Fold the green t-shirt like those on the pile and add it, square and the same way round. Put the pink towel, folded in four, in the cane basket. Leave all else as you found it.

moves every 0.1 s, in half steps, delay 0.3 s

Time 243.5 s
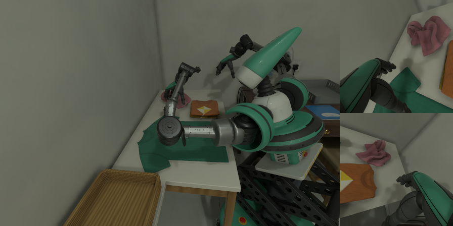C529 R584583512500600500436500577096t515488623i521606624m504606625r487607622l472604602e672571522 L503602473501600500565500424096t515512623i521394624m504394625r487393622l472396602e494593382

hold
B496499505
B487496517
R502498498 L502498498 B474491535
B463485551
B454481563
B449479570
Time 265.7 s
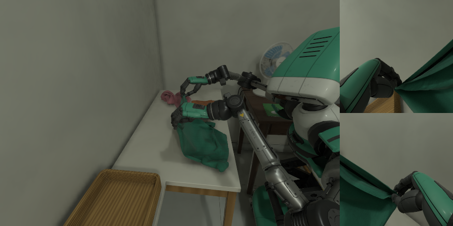C529 R514589455442582500418442500000t518549620i520563627m504557625r488552622l472554609e619595512 L501590385446582518578557474000t514440615i521447624m503444625r488449622l472447609e569596293

R437550511502500496500e470504481 L437550511500500496500
R437548511500500496500e472500481 L437548513500500496500
R437548511500500496500 L437548513498500496500
R437546513500500496500 L437546513498500496500
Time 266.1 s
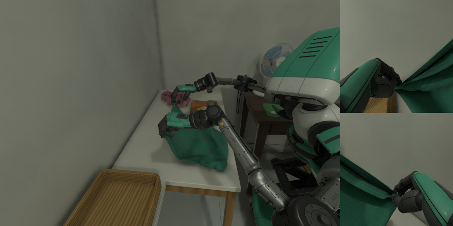C529 R500600457447585501415447500000t518549620i520563626m504557625r488552622l472554609e612598508 L488600388449585517580553473000t514440615i521447624m503444625r488449622l472447609e565601298

R435546514500500496500 L435546514500500496500
R435544514500500496500 L435544514500500496500e482506536
R437542511500500496500 L437544511500500496500
R439542511500500496500 L439540511498498496500
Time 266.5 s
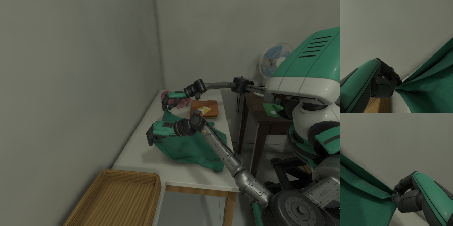C529 R487610460450586500414450500000t518549620i520563626m504557625r488552622l472554609e605599503 L475611390452586516582550472000t514440615i521447624m503444625r488449622l472447609e562604304

R441538511 L441538513500498496500
R443538511500502498500 L443536513500500498500
R445536510500502496500 L443536511500500498500
R445534508 L445534510498500498500
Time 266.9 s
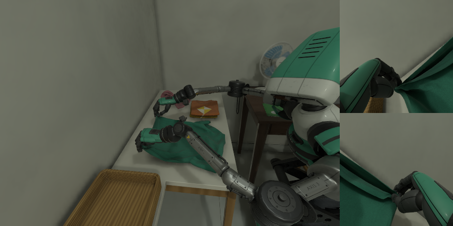C529 R475620462453588500412453500000t518549620i520563626m504557625r488552622l472554609e597602496 L462620392455588514584547472000t514440615i521447624m503444625r488449622l472447609e558605312

R451530508502500498500 L451530510500500496500
R459526509502500498500 L459524509500500498500
R468516506 L468516506
R478512505 L478512505500500500500
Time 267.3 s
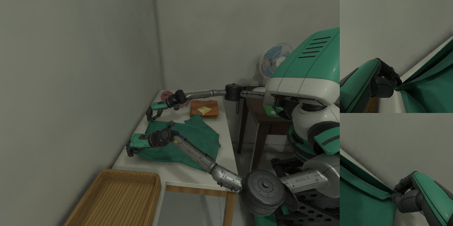C529 R463627464455589500411455501000t518549620i520563626m504557625r488552622l472554609e590603486 L451628394457589514585545472000t514440615i521447624m503444625r488449622l472447609e555607323

R488506501500500500500
hold
hold
hold
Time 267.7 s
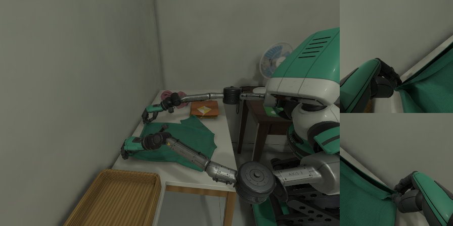C529 R457631465456590501410456500000t518549620i520563626m504557625r488552622l472554609e584604477 L445631395459590514585544472000t514440615i521447624m503444625r488449622l472447609e554607331

hold
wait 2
Rt502524485m500490495 Lt505487492i499517492l500499500
Rt500512493i500483493m500496497r499506500l500505501 Lt504500499i499508496m502503497r499494500l499494501
Rt498489502i501498498m500508499r499515500l500513501 Lt502523507i500492500m501491500r500489500l499485501
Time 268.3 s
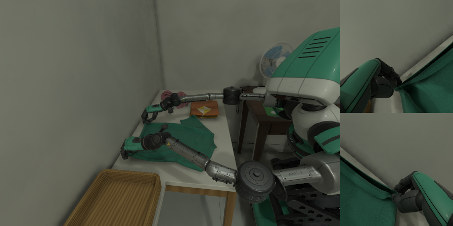C529 R457631465456590501410456500000t518549620i520563626m504557625r488552622l472554609e584604476 L445631396458590514585544472000t514440615i521447624m503444625r488449622l472447609e554607332

Rt497474504i501508499m500514500r500519500l500517500 Lt502532509i501482501m501486500r500478501l500482500
Rt496470505i501510499m500515500r501514500l500512499 Lt502538510i501479502m501483501r500484500l501488499
Rt498476503i500511500m500510501r501508500l501507499 Lt502549511i499476503m502484501l501492499
Rt499491501i500504500m500503500l501505499 Lt502529504i499488501m501493501r500497499l501495500
Rt500499500 Lt500507500i499499500m500499500
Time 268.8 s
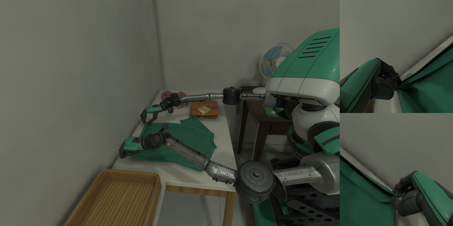C529 R457631465456590501410456500016t516535623i521565625m504566625r487568622l472568610e584604476 L445631396459590514585544472000t513445615i521444623m503435625r487434622l471432610e554607332

Rt500502500 Lt500496500i500503500m500502500l500498500
Rl500501500 L500500500t499494500i500504500
hold
Lm500501500
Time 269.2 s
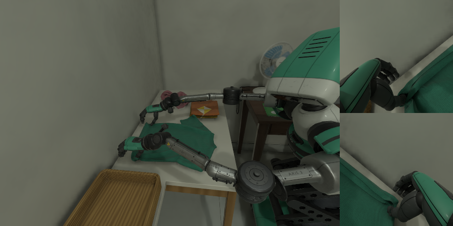C529 R457631465456590501410456500037t515520624i521572625m504572625r488573622l473574609e584604476 L445631396458590514585544472043t515483624i521425625m504426625r487428622l473426610e554607332

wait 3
R502494500l500501500 L500494500i500499500r500499500
R502488500t500499500i500502500m500502500r500502500l500502500 L500488500t500502500i500498500m500498500r500498500l500498500
R500480502 L500480500
R500474502t500497500i500503500m500503500r500503500l500502500 L502474498t500503500i500497500m500497500r500497500l500497500
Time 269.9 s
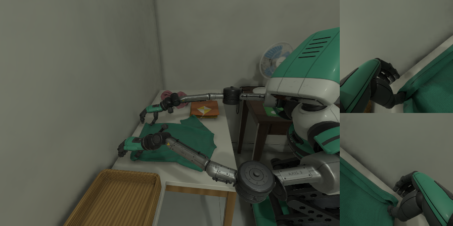C529 R457631465456590501410456500036t515521624i521572625m504572625r488573622l473575609e584604476 L445631396459590514585544472035t515478624i521428625m504428625r487428622l472425609e554607332

R502466502 L502466496i500498500r500498500e500478500
R504460504t500497500i500502500m500502500r500502500l500502500 L501460494t500503500i500497500m500497500r500497500l500498500e500474498
R517450504500500498500t500497500i500502500m500502500r500502500l500503500 L509450491498500498500l500498500
R533444506499500494500i500502500m500502500r500502500 L523446487497502494500t501503500i500498500m500498500r500498500l500498500
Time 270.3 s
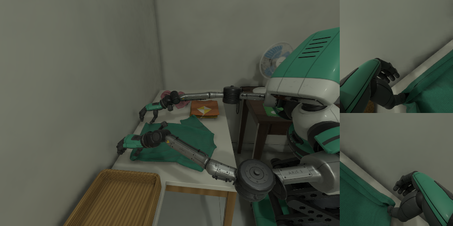C529 R457627466456590500410456500040t515520624i521575625m504575625r488575622l473577609e584602476 L445627395459590514585544472040t515481624i521426625m504426625r487425622l472423609e554606332

R555432506501500488500t500496500i500503500m500504500r500504500l500504500 L538434483497502488500t501503500i500497500m500497500r500497500l500496500
R575430505500500484500t500498500m500502500r500502500l500502500 L552428480494504487500l500497500
R589434504500500484500t500497500i500503500m500503500r500503500l500503500 L562434479494504485500t500503500i500497500m500497500r500497500l500497500
R593446505500500484500 L564446478494504485500
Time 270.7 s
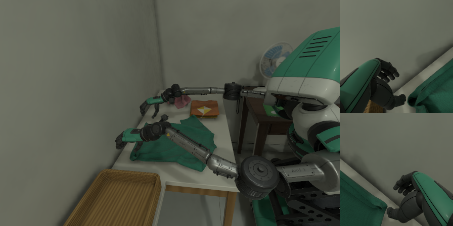C529 R461617467458591500409458501045t515517624i521577625m504577625r488577622l473580609e585598479 L447618393461591513586541471045t515483624i521423625m504423625r487423622l472421609e554601330

R593460507500500482500 L564460478494506483500
R596470509500498482500 L566468478492506485500
R600472511500498482500 L568474480492506485500e512482462
R606476512498500484500 L572476480494504485500e513482460
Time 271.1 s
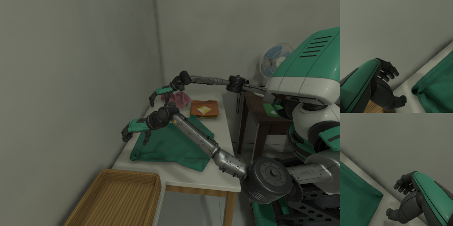C529 R479605468468595501405468501051t515514624i521580625m504580625r488581622l473583609e594592491 L460606389471595511589531467051t515486624i521420625m504420625r487420622l472417609e555596323

R612478513498500484500 L576480479494506485500
R616482515500500482500 L578482479494506485500
R612486513500498484500e565490539 L574486481494506487500
R602490512500500486500 L568492482495506489500
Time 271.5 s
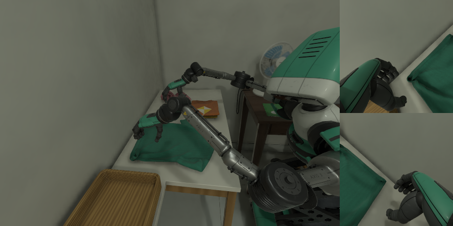C529 R500600470478598500402478501052t515513624i521580625m504580625r488581622l473583609e604590502 L474601385481598508591521463052t515487624i521420625m504420625r487419622l472417609e557592315

R582496511499500488500 L557496485495504491500
R559498509499500490500 L541500489497502492500
R533500506 L522500495497502494500
hold
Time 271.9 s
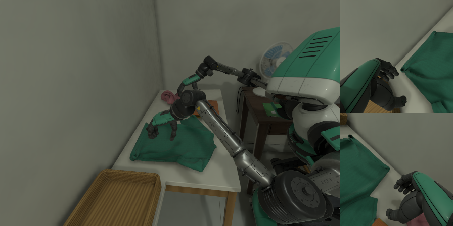C529 R522598473487599501401487501052t515513624i521580625m504580625r488581622l473583609e618589510 L489598382489599505590512458052t515487624i521420625m504420625r487419622l472417609e560591308

hold
R500500498
hold
R501506492500500498500 L509506505500498498500
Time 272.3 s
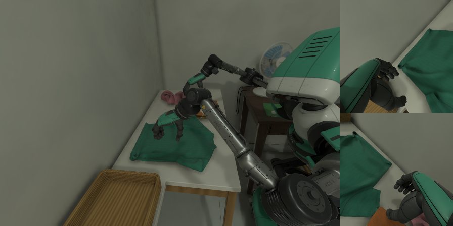C529 R528598474491600500400491501052t515513624i521580625m504580625r488581622l473583609e623589513 L493598381492600503590509457052t515487624i521420625m504420625r487419622l472417609e561591306

R502516482500500496500 L526520513
R504530465499502494500 L545540523500496496500
R507544453501502492500 L560556529497492492500
R508554445501504492500 L568564534497490492500e500512498
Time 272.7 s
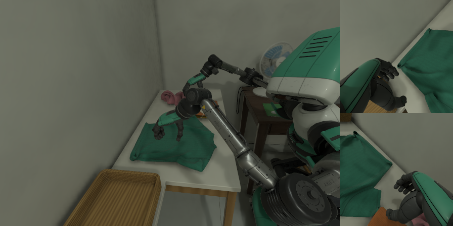C529 R528599473492600500400492501052t515513624i521580625m504580625r488581622l473583609e622589512 L494599381493600503590508458052t515487624i521420625m504420625r487419622l472417609e561591306

R508560445499504492500 L568566534497490492500e500512498
R509560453499502494500 L564566531497490494500e498512502
R507560459500502496500 L555562526497492494500
R506560467 L545558523498492496500
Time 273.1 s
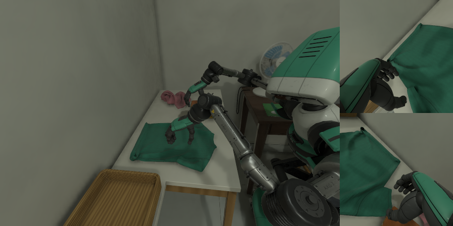C529 R529608463497600500400497503052t515513624i521580625m504580625r488581622l473583609e619590511 L506610388497600502593504463052t515487624i521420625m504420625r487419622l472417609e562594305

R507564473500500498500 L536556518500492498500
R506564481 L530552513500492498500
R504560485 L523548507500492500500
R503552490 L517540506500494500500
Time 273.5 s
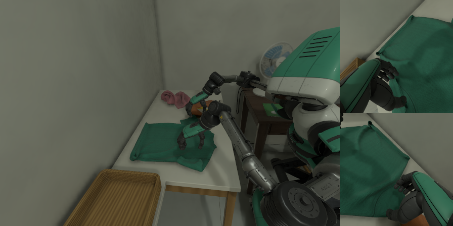C529 R531621455499600500400499504052t515513624i521580625m504580625r488581622l473583609e617593510 L517623393500600500595500469052t515487624i521420625m504420625r487419622l472417609e561597305

R504538496 L508532503
R502524500 L502522502
R500514502 L500514498
R500508500e502498502 L500508498
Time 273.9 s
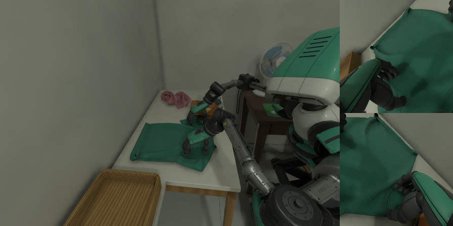C529 R531632453500600500400500504052t515513624i521580625m504580625r488581622l473583609e616597511 L521632395500600500596500473052t515487624i521420625m504420625r487419622l472417609e561601306

Re500494500
hold
Rt501500500
hold
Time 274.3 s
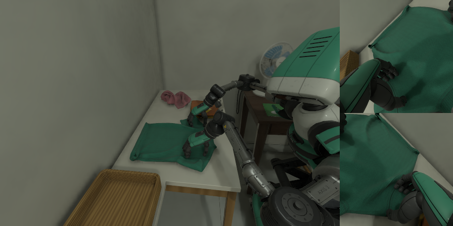C529 R531635453499600500400499504052t515513624i521580625m504580625r488581622l473583609e617598511 L521635395500600500596500473052t515487624i521420625m504419625r487419622l472417609e561603305

Rm501500501
R506504497 L505502495
R511504495 L511502491
R519504490 L516502486e508494483
R525504487 L522502481i500501500
R526504485 L526502477
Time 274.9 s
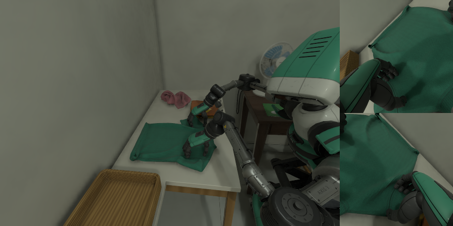C529 R532635453499600500400499504052t515513624i521580625m504580625r488581622l473583609e617598511 L521635395500600500596500473052t515487624i521419625m504419625r487419622l472417609e561603305

R528504485 L527502477
R530504484i500500501 L527502477m500501500
R531504486m499499500 L527502477
R529504487 L526502477
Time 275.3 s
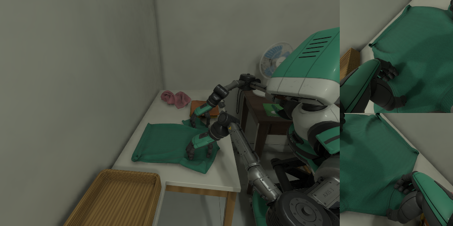C529 R536635450499600500400499504052t515514624i521580625m504581625r488581622l473583609e618598512 L525635391499600500596501473052t515486624i521419625m504419625r487419622l472417609e563602301

R525504487t500499500i500499500 L522504479m499501501
R519504490 L516502486t499502501
R513504492 L513502488
R508504497i500498499 L507504493m500501500
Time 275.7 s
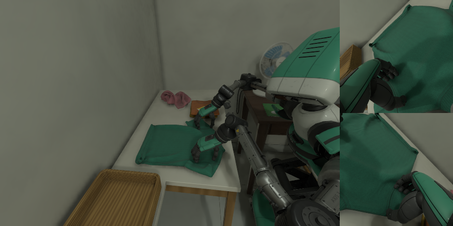C529 R541635448499600500400499504052t515514624i521581626m504581625r488581622l473583609e620598513 L530635387500600500596500473052t515486624i521420625m504419625r487419622l472417609e566603296

hold
Rm501500500
Lt499501499
hold
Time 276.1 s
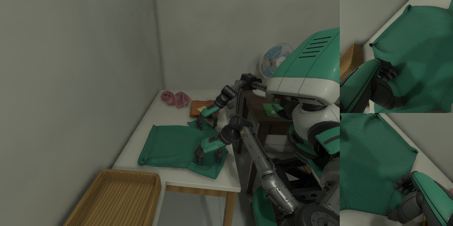C529 R544635446499600500400499504052t515514624i521581626m503580625r488581622l473583609e621598513 L533635385499600500596501473052t515487625i521420625m503420626r487419622l472417609e568603294

R500502500l500499500 L502502500t500500499l500501500
R500494500m500499500 L500494500
R500486498500502498500t500501500r500496500l500496500 L500484500t500498500i500501500r500503500l500503500
R496474500500504500500t500509499i500496500m500498500r500494500l500495500 L496474500t500492500i500504500m500503500r500506500l500506500
R492468501500506500500t501520497i500491499m500496499l500495500 L492468501t501481498i500510499m501505499r500506500
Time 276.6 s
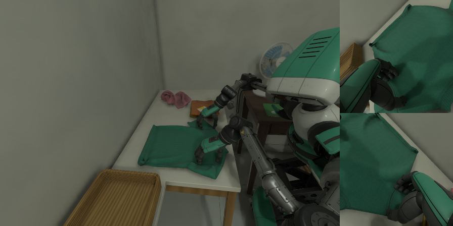C529 R544635446499600500400499504051t515514624i521580625m504580625r488581622l473582609e621598513 L533635384500600500596500473052t515486624i521420625m504420626r487419622l472418609e568603294

R484470502500508500500t502532492i500483497m500491498r500496500l500496500 L484470502t502470493i500516497m501509498r500505500l500504500
R472474501500510500500t499497501i500500501m500500501l500498500 L474476503500498500500t500501500i500502500m500503500
R454478501500510500500t499490502i500502501m500497501r500498500l500498500 L456478505t499505502i500499501l501501500e492486515
R434480502500512500500t499496502i500500501r500494500l500495500 L438478507500496500500t500501501i500502500m500502500r500505500l501506500
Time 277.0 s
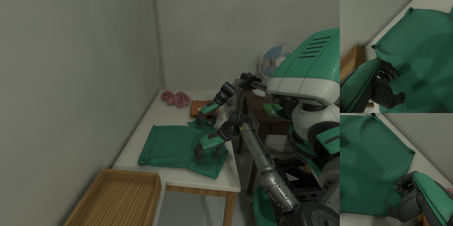C529 R543630446500600500400500507034t516526623i521573625m504577625r488575622l472577609e619596512 L532630385500600500596500473035t515475623i521427625m504424625r487425622l472423609e567601295

R414482502500514500500t500497501i500499500m500499500r500498500l500498500 L423480509500496500500t500502501i500503500m500503500r500504500l500503500
R402486501500514500500t500502501i500496500m500495500r500494500l500495500 L410488508500496500500t500498500i500503500m500506500r500505500l500504500
R396488502500514502500t500500501i500497500r500494500l500495500 L404490509500496500500t499501501i500502501r500505500l500505500
R405492501500512502500i500496500m500491500 L412492508500496502500m500504500r500505500
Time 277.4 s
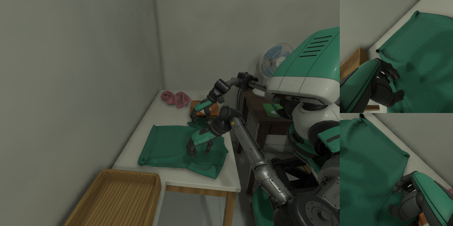C529 R532625447500600500401500515030t515527623i521570625m504573625r488571622l472573609e613594508 L522625386500600500597500475026t516470623i521431625m504427625r487429622l473427610e565599298

R424496501500510502500t500504500i500496500m500495500r500495500l500495500 L430494506500496502500t500498500i500504500m500505500r500505500l500505500e485492530
R446496500500508502500t500504500i500496500m500495500l500496500 L452496504t500498500i500505500m500505500r500504500l500504500
R472498501i500496500m500496500 L476498503t500498500m500505500
Rt500506498i500497499m500498499 Lt500494498i500503499m500501499
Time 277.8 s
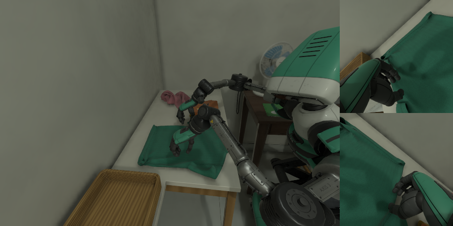C529 R513623447501600500403501524024t515528624i521566625m504567625r488565622l472568609e600592498 L504623387501600500597499478022t515471624i521434625m504433625r487435622l473432610e561599306

Rt501516495i500493498m500495498 Lt500501500i500501500m500501500
Rt500499500i500501500m499500500 Lt500499500i500501500m500501500
Rt500504499i500498500m500498500 Lt501490497i500506498m500504499
Rt501509497i500494499m500497500 Lt502479493i500512496m500506498 B503500500
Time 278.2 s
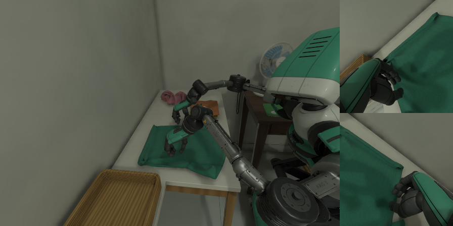C529 R507623447500600500404500527014t515533623i521562625m504562625r488563622l472565609e596592494 L499623387500600500598500479013t515467623i521439625m504437625r487438622l472436610e560598308

Rt502516494i500491497m500495498 Lt500503501i500498500m500499500 B509500500
Rt499493502i500503501m500501501 Lt500502501i500499501m500500501 B517500500
Rt499487504 L496502500t499512504i500494502m500497502 B523501501
Ri500505502m500504502 B528501501
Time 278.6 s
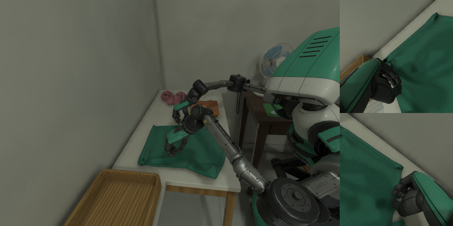C529 R507623447500600500404500527000t516543621i521557624m504559624r488563622l472565609e596592494 L499623387500600500598500479000t516456620i521445623m504442624r487438622l472436610e560598308

B530501501
Rt500498501 B529501500
B526501500
B522500500
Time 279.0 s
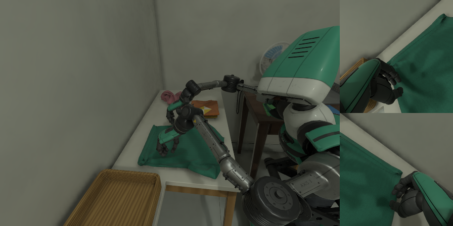C529 R497623449500600500404500526013t515533624i521562625m504561625r488563622l472565609e587592496 L489623389500600500598500479013t515467624i521440625m504439625r487438622l472436610e551598309

B516500501
hold
hold
hold
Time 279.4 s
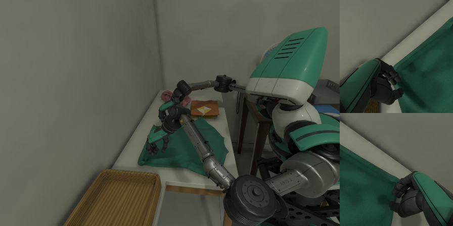C529 R487623451500600500404500526015t515532624i521562625m504561625r488563622l472565609e577592498 L479623391500600500598500479014t515468624i521439625m504439626r487438622l472436610e541598312

hold
hold
R498502500
hold
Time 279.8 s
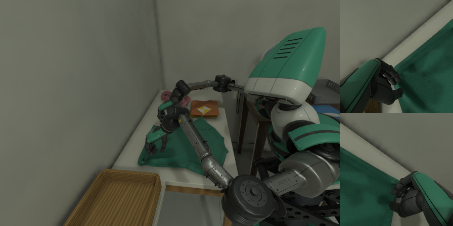C529 R487623450500600500403500526015t515532624i521562625m504561625r488563622l472565609e575592498 L479623391500600500598500479014t515468624i521439625m504439626r487438622l472436610e539598312

hold
hold
hold
R498508500 L498506500
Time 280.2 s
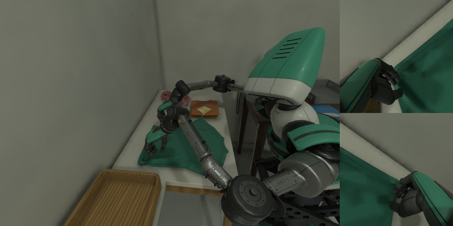C529 R486623450500600500403500526015t515532624i521562625m504561625r488563622l472565609e575592498 L478623391500600500598500479014t515468624i521439625m504439626r487438622l472436610e539598312

R496516498 L496516500500498500500
R494526497500502500500 L492528499
R490532497 L490534499500496500500
R490536497500502500500 L488534497
R492534497500502500500 L490532499
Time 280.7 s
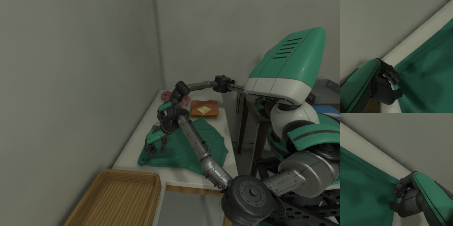C529 R486625450500600500403500526015t515532624i521562625m504561625r488563622l472565609e575593498 L478624391500600500598500479014t515468624i521439625m504439626r487438622l472436610e539598312

R494526499 L492526499502498500500
R494518499 L494518499
hold
R500502500 L500502500
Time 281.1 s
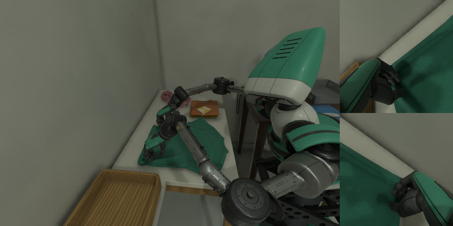C529 R484631450500600500404500528015t515532624i521562625m504561625r488563622l472565609e573595497 L476631390500600500598500481014t515468624i521439625m504439626r487438622l472436610e539601312

hold
hold
hold
R494500501 L492500501
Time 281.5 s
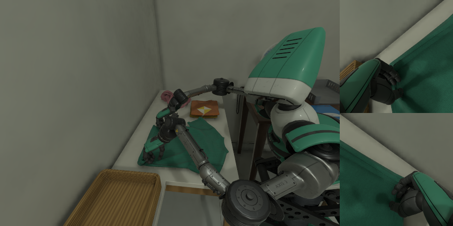C529 R483634450500600500404500528015t515532624i521562625m504561625r488563622l472565609e573596496 L475634390501600500598499482014t515468624i521439625m504439626r487438622l472436610e539603312

R486500504 L484500502
R475500507500502500500 L474500501
R469500510 L466498502
R465498512 L462498500
R463498512 L460498503
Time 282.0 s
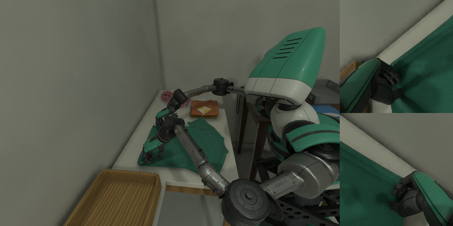C529 R482634450500600500404500528015t515532624i521562625m504561625r488563622l472565609e573596496 L473634390501600500598500482014t515468624i521439625m504439626r487438622l472436610e539603313

R461500513500502500500 L458500501e492492521
R461500511 L458500503
R463500512 L458498501
R463498512500502502500 L460498503
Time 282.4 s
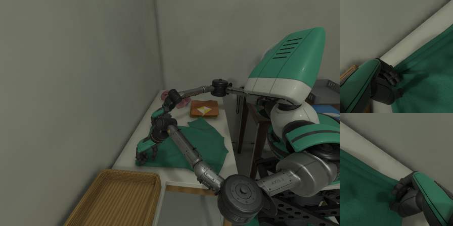C529 R475634452500600500404500529015t515532624i521562625m504561625r488563622l472565609e570596492 L466634391501600500598499482014t515468624i521439625m504439626r487438622l472436610e537603317

R461498513 L458498501
R461500513 L458500503
R461500513 L458500501
R463500510500502500500 L460500503
